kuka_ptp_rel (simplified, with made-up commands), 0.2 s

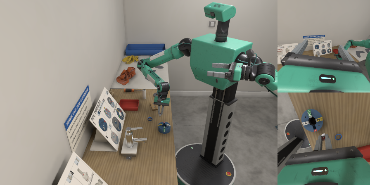R joints 42 52 -77 130 44 -85 32, 394 -192 965, 15 3 -99, 68 -73 8, 11. L joints 37 71 -5 126 -54 44 -27, 482 241 1491, 42 -91 -7, -91 -41 -7, 110. Torso joints 823. Base. Camera 1274 736 1899, -51 -69 -51, -79 61 -4

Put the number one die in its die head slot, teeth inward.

R: PTP_REL {A1 1.40, A2 -6.64, A3 -0.99, A4 -5.46, A5 5.16, A6 -3.54, A7 -1.78}
R: GRIP(0.2)
L: PTP_REL {A1 0.29, A2 0.13, A3 -0.10, A4 0.20, A5 -0.06, A6 -0.11, A7 0.32}
